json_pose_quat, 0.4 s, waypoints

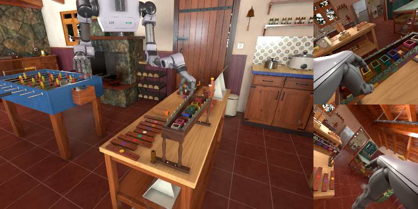R 330 -279 370, 50 -3 -87, 87 9 49, 96, tips 15 -12 123, 26 105 124, 5 106 125, -16 106 122, -40 102 103. L 572 267 252, 12 -20 -97, -82 -57 2, 25, tips 15 -19 124, 23 -74 125, 5 -44 74, -11 -40 66, -27 -37 59. Base. Camera 1394 -246 574, -86 34 -38, 37 93 -1
{"right": {"position": [0.330, -0.279, 0.370], "rotation": [0.200, 0.653, 0.712, 0.162], "gripper": 0.096, "thumb": [0.015, -0.012, 0.123], "index": [0.026, 0.105, 0.124], "middle": [0.005, 0.106, 0.125], "ring": [-0.016, 0.106, 0.122], "little": [-0.040, 0.102, 0.103]}, "left": {"position": [0.572, 0.267, 0.252], "rotation": [0.062, 0.879, -0.462, 0.101], "gripper": 0.025, "thumb": [0.015, -0.019, 0.124], "index": [0.023, -0.074, 0.125], "middle": [0.005, -0.044, 0.074], "ring": [-0.011, -0.040, 0.066], "little": [-0.027, -0.037, 0.059]}, "base": [0.000, 0.000, 0.000]}

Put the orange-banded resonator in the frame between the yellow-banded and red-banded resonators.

{"left": {"position": [0.463, 0.269, 0.244], "rotation": [0.088, 0.750, -0.650, 0.082], "ring": [-0.011, -0.040, 0.065], "little": [-0.027, -0.038, 0.059]}}
